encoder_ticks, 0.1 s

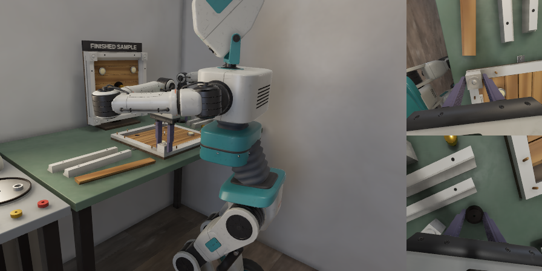R joints 97 54 -110 60 -79 79 47, 546 -476 13, 1 0 -100, 67 74 1, 52. L joints 85 28 -85 126 -92 95 -4, 312 70 47, 0 0 -100, 98 -21 0, 52. Torso joints 280. Base. Camera -326 1054 476, 40 -86 -30, -90 -44 6
3154,2660,793,2732,1150,2950,2582,52,3010,2365,1086,3482,997,3133,2001,52,280,0,0,2048

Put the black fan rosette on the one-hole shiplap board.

3153,2660,793,2732,1150,2949,2581,47,3009,2366,1085,3482,996,3132,2001,53,279,0,0,2048
